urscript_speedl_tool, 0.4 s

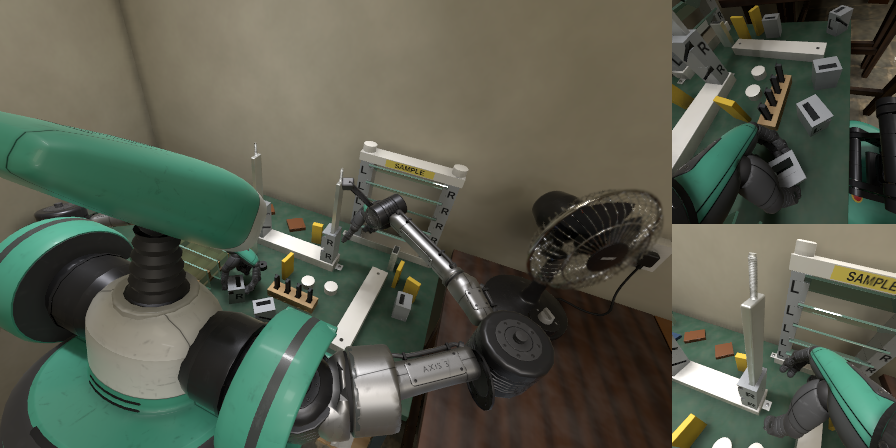R 97 546 674, -41 90 17, 41 1 91, 65, tips 15 6 125, 23 87 126, 6 87 126, -10 40 66, -22 39 59. L -197 691 569, -21 89 -40, -92 -32 -22, 42, tips 15 -15 124, 23 -71 126, 7 -71 126, -10 -43 56, -22 -42 51. Base. Camera 721, 6 62 78, 99 -10 0

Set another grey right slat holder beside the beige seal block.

speedl(in_tool([0.000, 0.000, 0.000, 0.00, 0.00, 0.00]), a=5) # right
rq_move(80) # right
set_thumb([0.000, 0.000, 0.000]) # right
set_index([0.000, 0.000, 0.000]) # right
set_middle([0.000, 0.000, 0.000]) # right
set_ring([0.000, 0.000, 0.000]) # right
set_little([0.000, 0.000, 0.000]) # right
speedl(in_tool([0.000, 0.000, 0.000, 0.00, 0.00, 0.00]), a=5) # left
rq_move(104) # left
set_thumb([-0.001, 0.018, 0.000]) # left
set_index([0.000, -0.024, 0.000]) # left
set_middle([0.000, -0.025, 0.000]) # left
set_ring([0.000, 0.001, 0.009]) # left
set_little([-0.002, 0.002, 0.006]) # left
set_base([0.000, 0.000, 0.000])
